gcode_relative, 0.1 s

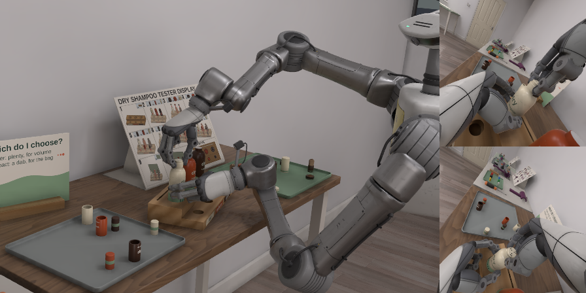R 680 65 1001, -1 0 -100, 70 71 -1, 18, tips 16 33 133, 25 69 135, 6 67 134, -11 47 60. L 673 69 926, 91 -17 -37, -18 -98 0, 38, tips 14 -23 134, 26 -77 135, 7 -78 135, -11 -46 60. Base. Camera 213 1503 1497, 23 -93 -28, -96 -26 7

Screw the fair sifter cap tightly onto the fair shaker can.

T1 G91 G1 X0.0 Y-0.2 Z-0.6 A0.0 B0.2 C-10.5 S3.9
T2 G91 G1 X0.0 Y0.0 Z0.0 A0.0 B0.0 C0.0 S23.1
